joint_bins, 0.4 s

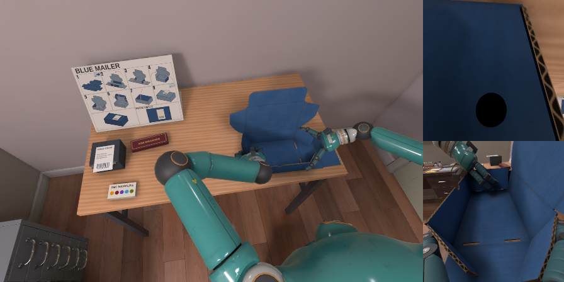R joints 61 60 -54 89 136 -46 8, 518 -96 40, 7 90 -43, 100 -8 0, 126, tips 0 -93 134, 12 91 136, -12 87 139. L joints 105 54 -107 121 26 -68 23, 540 118 35, 71 -5 -70, 5 100 -1, 28, tips 0 23 144, 12 -26 146, -12 -18 146. Torso joints 435. Base. Camera 103 294 880, 52 -3 -85, -14 -99 -5

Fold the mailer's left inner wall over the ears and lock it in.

128 128 128 128 128 128 128 255 128 128 128 128 128 128 128 128 128 128 126 129 126 130 125 129 24 128 125 127 128 130 128 128 130 127 128 128 128 128
